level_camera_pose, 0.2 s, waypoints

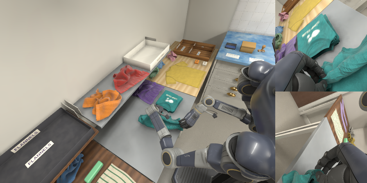R 257 875 509, -43 87 25, -51 0 -86, 0, tips 15 47 121, 22 59 125, 4 59 124, -13 55 122, -27 56 109. L 94 921 622, -5 100 3, -51 0 -86, 0, tips 16 -45 122, 21 -59 125, 4 -56 124, -13 -54 122, -28 -56 109. Base. Camera 978, -6 71 70, 100 8 0
R564719377457587525449500414000t500500500i500500500m500500500r500500500l500500500 L524730406495600503449500414000t500500500i500500500m500500500r500500500l500500500 B500500500

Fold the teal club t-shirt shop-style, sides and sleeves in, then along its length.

R564719377457587526449500414000t501509496i498490497m500498499r500501500 L521733402495600503449500414001t501492497i499509497m500501499
